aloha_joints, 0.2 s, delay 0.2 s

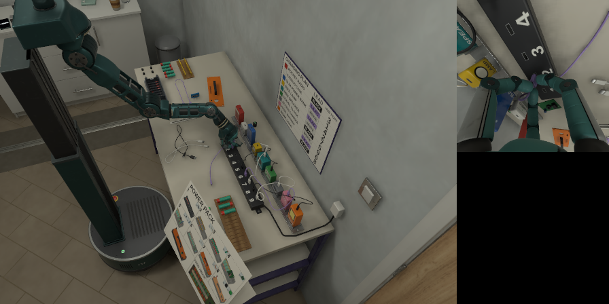R joints 12 29 56 -31 -47 -118, 616 -144 63, 23 5 -97, -55 83 -9, 5, tips 0 -9 136, 13 8 152, -7 4 135. Torso joints 823. Base. Camera 221 -1145 1298, 22 60 -77, 94 -34 1
[0.213, 0.510, 0.976, -0.536, -0.822, -2.063, 0.04, 0.000, -0.009, 0.136, 0.013, 0.008, 0.152, -0.007, 0.004, 0.135, 0.823, 0.000, 0.000, 0.000]

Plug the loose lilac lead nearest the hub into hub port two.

[0.214, 0.516, 0.928, -0.548, -0.800, -2.046, 0.01, 0.000, 0.003, 0.127, 0.013, 0.008, 0.152, 0.008, -0.004, 0.122, 0.822, 0.000, 0.000, 0.000]
